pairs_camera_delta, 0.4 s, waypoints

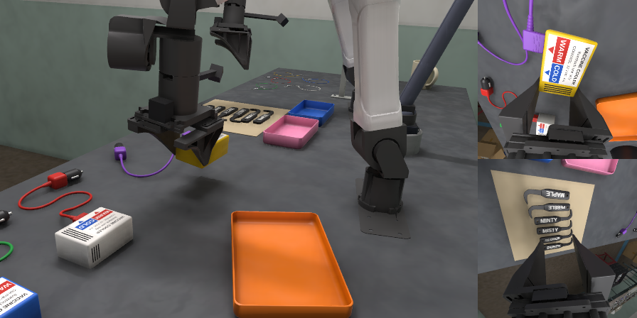R 18 -253 1138, -10 99 -1, -10 -2 -99, 53. L -77 -9 704, -11 89 45, 87 31 -39, 54. Camera 319, 4 -93 -37

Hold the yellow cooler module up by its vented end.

R: position x=-9 y=+47 z=-128 rotation rx=-23.3 ry=-6.1 rz=+3.2 grip=-9 | L: position x=+12 y=-40 z=+56 rotation rx=+4.6 ry=+19.0 rz=+13.1 grip=-10
